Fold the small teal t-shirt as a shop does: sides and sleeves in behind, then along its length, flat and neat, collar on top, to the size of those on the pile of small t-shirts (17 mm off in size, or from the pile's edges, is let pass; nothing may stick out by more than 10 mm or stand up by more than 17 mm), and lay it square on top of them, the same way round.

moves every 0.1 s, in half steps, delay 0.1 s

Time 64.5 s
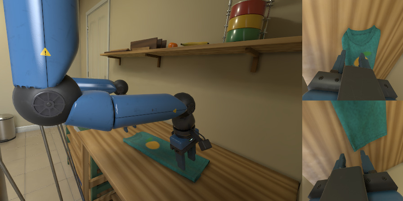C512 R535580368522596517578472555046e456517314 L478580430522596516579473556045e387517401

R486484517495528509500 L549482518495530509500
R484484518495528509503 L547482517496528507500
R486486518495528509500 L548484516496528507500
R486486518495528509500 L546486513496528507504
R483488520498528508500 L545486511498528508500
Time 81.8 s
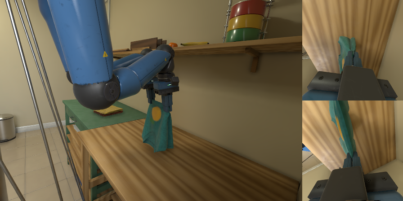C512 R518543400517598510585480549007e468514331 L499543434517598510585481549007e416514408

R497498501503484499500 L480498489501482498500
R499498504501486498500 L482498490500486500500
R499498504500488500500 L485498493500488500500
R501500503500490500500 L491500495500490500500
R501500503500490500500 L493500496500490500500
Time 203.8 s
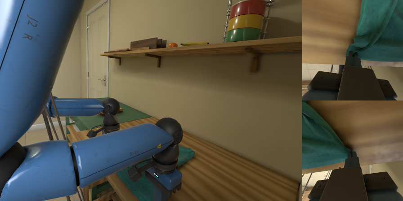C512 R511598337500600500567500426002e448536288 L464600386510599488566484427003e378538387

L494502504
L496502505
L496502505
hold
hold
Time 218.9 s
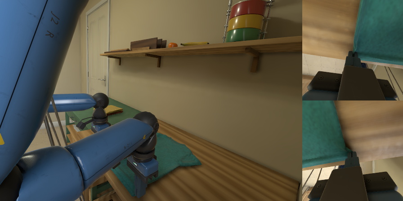C512 R496598347500600500567500426002e457535277 L443598404500600500567500426003e369534376

R500504500
R497510501499500502510
hold
hold
hold
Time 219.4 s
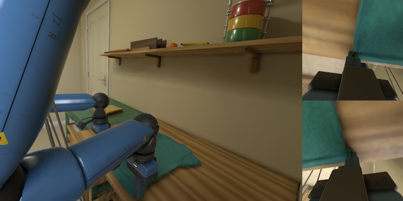C512 R496600347500600500567500426005e457535278 L443598404500600499567500426003e369534376

hold
hold
R500500500501500498512
hold
R500500500500500500500
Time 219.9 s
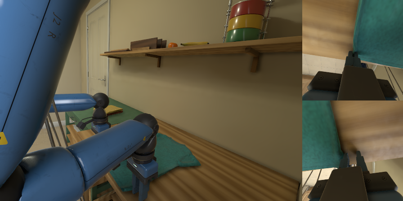C512 R496600347500600500567500426024e457535277 L443598404500600500567500426003e369534376

hold
R500498500
R502490501
R503482499500500500503
R503474499
R504470501500500500504
R506466513
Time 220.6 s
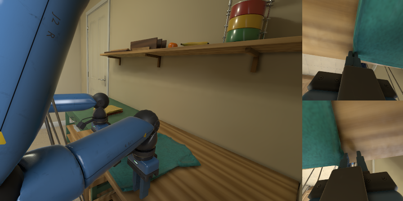C512 R497595347500600500567500426028e457535278 L443598404500600500567500426003e369534376

R509464524
R511464537501500498500
R513464551503500497505 L500500500
R516464562504500495500
R517466569504500495500
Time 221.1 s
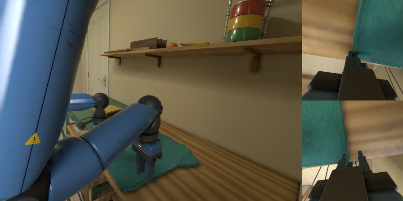C512 R500585357502600502567500426033e464539287 L443598404500600500567500426003e369534376

R515474570503500497500
R515480570503500497503
R513486569504500495500
R511490571506500496500
R509494575506500496500
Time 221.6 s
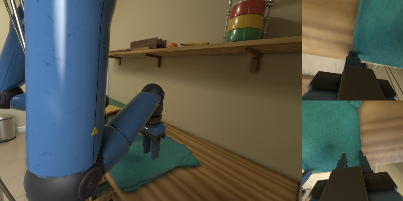C512 R504580377506600505567500425036e472542303 L443598404500600500567500426003e369534376

R510494579504500495500
R508494585504500495500
R506494586506500496503
R506496586506500496500
R504496585506500496500
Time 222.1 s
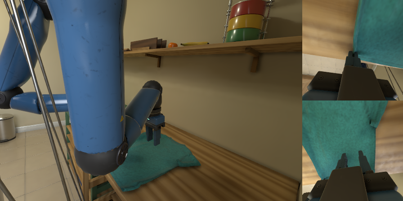C512 R506578399511599509567500425036e478541322 L443598404500600500567500426003e369534376

R502496585506498496500
R501496580506500496504
R499498575
R497498568503500497500
R496498564504500495500
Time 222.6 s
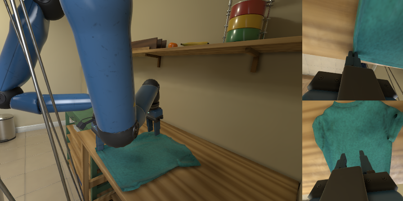C512 R506578422514598513566500425040e481536339 L443598404500600500567500426003e369534376

R495500561506500496500
R493502559
R494502557503498497503
R495504555503498497500
R493506554503500497500
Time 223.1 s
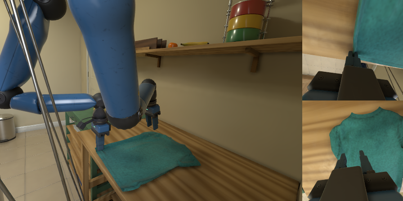C512 R504578439518597516567500426040e481530352 L443598404500600500567500426003e369534376

R491506554503500497500
R492506550505500497500
R491508547
R489510545503500497500
R488510542
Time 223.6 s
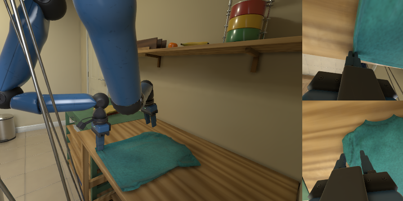C512 R502581453520596518567500426043e480523364 L443598404500600500567500426003e369534376

R488510538503500499500
R493506523
hold
R500498500
hold
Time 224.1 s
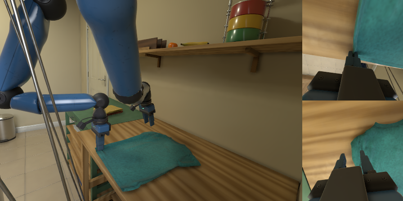C512 R500583459522596520567500425043e480519368 L443598404500600500567500426003e369534376

R498502499
R496518501
R493532502497500501497
R492534504497500503500
R492532504
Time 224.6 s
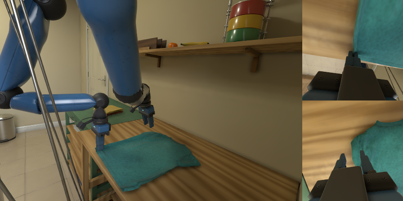C512 R499587460521596518567500425043e480517371 L443598404500600500567500426003e369534376

R495530503499500502500
R496528501
R498524499499500502500
R498524499
R500520500497500501500
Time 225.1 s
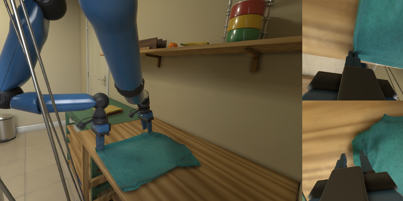C512 R498595460519597517567500426040e480513375 L443598404500600500567500426003e369534376

R500518500
R500516500499500502500
R499514497
hold
hold
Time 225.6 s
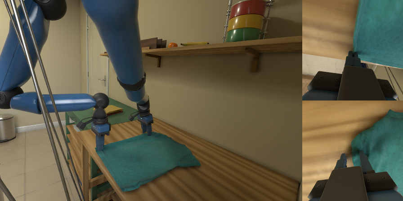C512 R498600460518597516567500425040e480508378 L443598404500600500567500426003e369534376

R501504498500500500493
hold
hold
hold
hold
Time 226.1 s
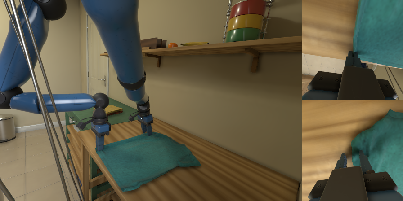C512 R498600460518597516567500425033e480508379 L443598404500600500567500426003e369534376

hold
R500502500500500500493
R501502498
R502502494499500502492
R504502493
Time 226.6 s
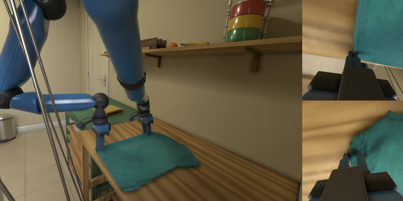C512 R498600459518597516567500425018e481509378 L443598404500600500567500426003e369534376

R506502494500500500493
R507504492
R505502491500500500494
R505502491500500500494
R506504494
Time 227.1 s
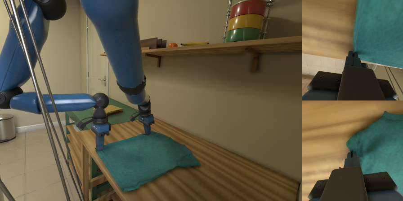C512 R499600458518597516567500426003e481512375 L443598404500600500567500426003e369534376

R507504492
R507504492
R504502493
hold
hold
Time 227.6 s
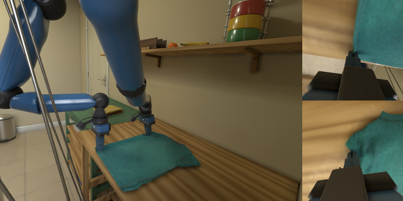C512 R500600457518597516567500426003e481514373 L443598404500600500567500426003e369534376

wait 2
R503496497 L501496498
R504488495 L503490499503500499500
R504482493 L503486497
R506476494 L504484493501500498500
R507474492 L504482493501500496500
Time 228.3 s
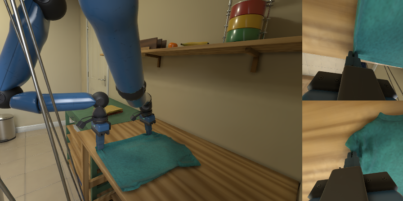C512 R501597456518597516567500426003e482517370 L444596404501600501567500426003e368534377

R507472492 L505480491503500497500
R510468489 L508476488503500497500
R513464485 L511472487503500497500
R514464483 L514472483503500497500
R516464484 L516474482503500497500
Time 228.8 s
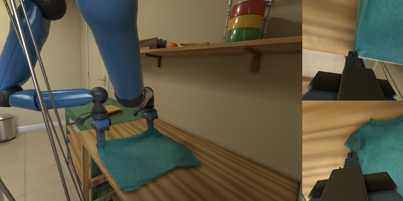C512 R504588453518597516567500426003e482522364 L446590401504600503567500426003e366534381

R516470484 L514478482
R513476485 L514482483501500496500
R511480487 L511486485
R511482487 L509488486503500499500
R511486487 L510490489503500499500
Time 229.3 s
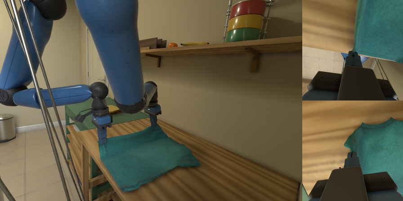C512 R508581449518597516567500426003e483525360 L450584396507600505567499426003e367534386

R510490489 L510494489501500498500
R506494494
R503498499
L500500500
hold
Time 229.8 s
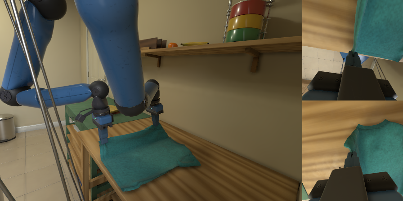C512 R509579447518597516567500425003e484526359 L451583394508600506567500426003e368535387

hold
hold
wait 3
R504504495501500503500 L504502493503500499500
R510510489 L510506489
R513516485503498505500 L513510487503500499500
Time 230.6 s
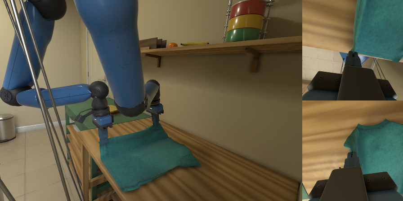C512 R510580446517597516567501425003e484527358 L452584393508599507567500426003e368535389

R513518485502498507500 L513512485501500496500
R513520485502498507500 L512512483501500496500
R514522483504498508500 L512514483
R516526482505498510500 L514518482503500497500
R516528482507498511500 L515522480503500497500
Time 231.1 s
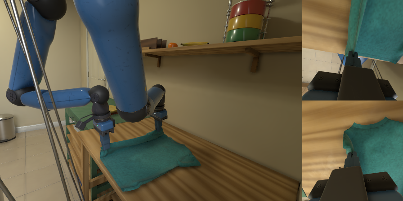C512 R514586441509598520568508427003e487529353 L456588388511599509567500426003e371536393

R517530480508498513500 L514524482503500497500
R516530482506498513500 L514524482503500497500
R511528485505498510500 L514522483
R510522489506498508500 L510518489
R509518490504498508500 L509516490
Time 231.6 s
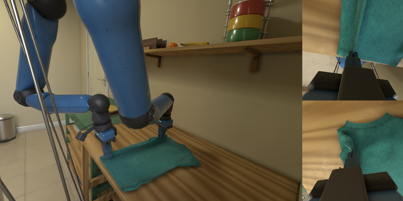C512 R518594437498597526568520429003e490531348 L460595384513599511567500426003e375537395

R507516492502498507500 L508514490
R504514493503500505500 L504512493
R504512495501500503500 L504510495
L503506497
R501500498
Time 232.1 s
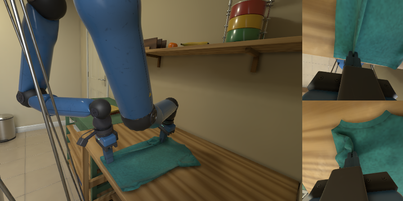C512 R520597435494596527567524430003e491531347 L461598382513599511567500426003e377538395

hold
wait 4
R500500500499500502510
R500502500499500502517
R503502499500500500500
R503500497500500500520
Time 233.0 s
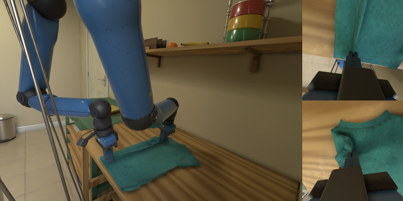C512 R520598435494596527567524430005e491531347 L461598382513599511567500426003e377538395

R503496497
R503494497
R503490497
R501486496501500498503
R499478497497500497500
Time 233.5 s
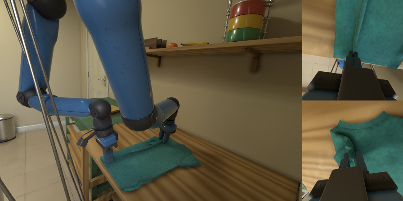C512 R521596435494596527567524430026e491532346 L461598382513599511567500426003e377538395

R498470499494502494500
R497464503490502491500
R492464504489502490504
R490468505489502490500
R490474505490502491500
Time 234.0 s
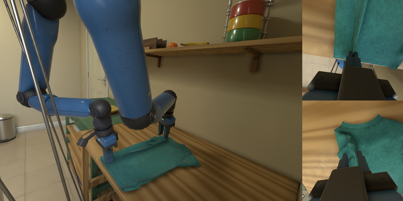C512 R519587435501598520568514428030e490531349 L461598382513599511567500426003e377538395

R487478506490502492500
R483480507490502492504
R480482508492502493500
R478486510492502493500
R485492506
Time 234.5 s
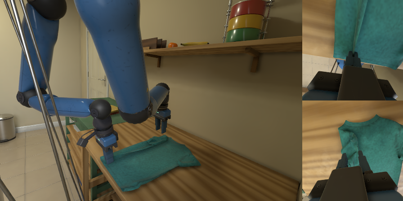C512 R515582437509599511567502426034e487528354 L461598382513599511567500426003e377538395

hold
hold
hold
R494508500497486501505
R484516499494474504509
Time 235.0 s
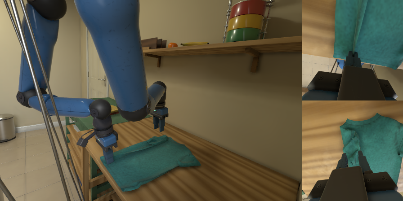C512 R514581437510599509568500426034e487528355 L461598382513599511567500426003e377538395

R481518500494474506500
R481518500494476506511
R484518499494478504500
R486520498497480503500
R490520499497482503500
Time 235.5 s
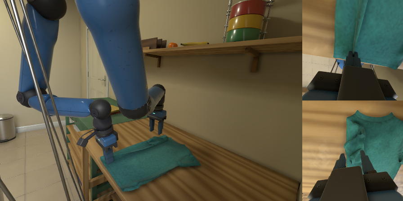C512 R509587437504600505583500444045e487527357 L461598382513599511567500426003e377538395

R492520499495486503500
R492520499495490503500
R494522498497490501500
R496522499497492501500
R497524497497494501500
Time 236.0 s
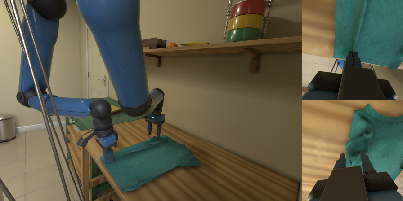C512 R507593437501600502589500455045e487525359 L461598382513599511567500426003e377538395

R496524499497496501500
R498522499497496501500
R500512500
hold
hold
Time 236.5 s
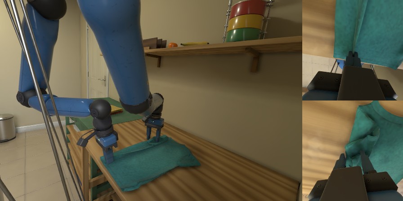C512 R506598437500600500591500458045e487524360 L461598382513599511567500426003e377538395

R499500497500500500494
hold
hold
hold
hold
hold
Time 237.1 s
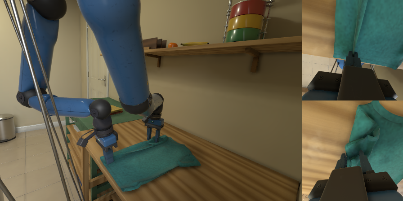C512 R506598436500600500591500458039e487524360 L461598382513599511567500426003e377538395

R500498500500500500493
hold
hold
hold
R500500500500500500493
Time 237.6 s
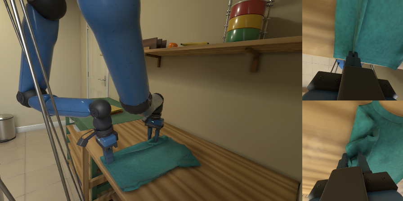C512 R506598436500600500591500458032e487524360 L461598382513599511567500426003e377538395

hold
hold
hold
R500500500500500500492
hold
hold
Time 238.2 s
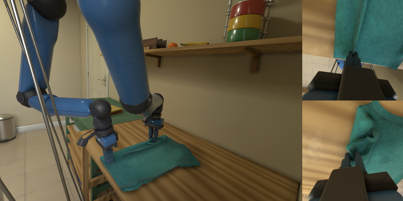C512 R506598436500600500591500458017e487524360 L461598382513599511567500426003e377538395

hold
R500500500500500500494
hold
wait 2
R500500500500500500494
R500500500500500500494
